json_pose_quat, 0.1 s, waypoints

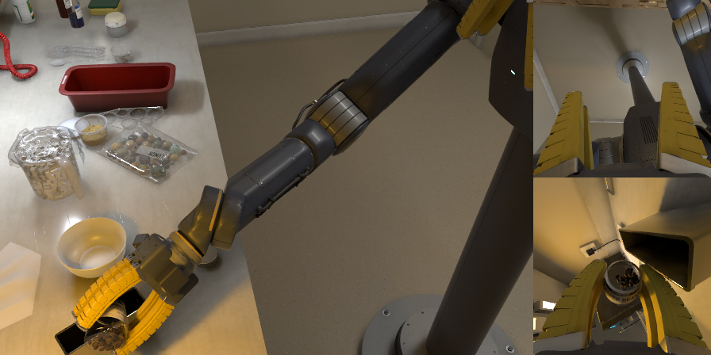R 945 74 117, 90 30 -33, -42 33 -85, 52. L 351 102 431, 0 0 -100, -8 -100 0, 110. Camera 883 523 789, -30 -66 -69, -91 41 0
{"right": {"position": [0.945, 0.074, 0.117], "rotation": [0.536, -0.536, 0.613, -0.222], "gripper": 0.052}, "left": {"position": [0.351, 0.102, 0.431], "rotation": [0.000, 0.999, -0.041, 0.000], "gripper": 0.110}}

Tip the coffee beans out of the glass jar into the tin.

{"right": {"position": [0.945, 0.067, 0.118], "rotation": [0.582, -0.469, 0.645, -0.161], "gripper": 0.042}}
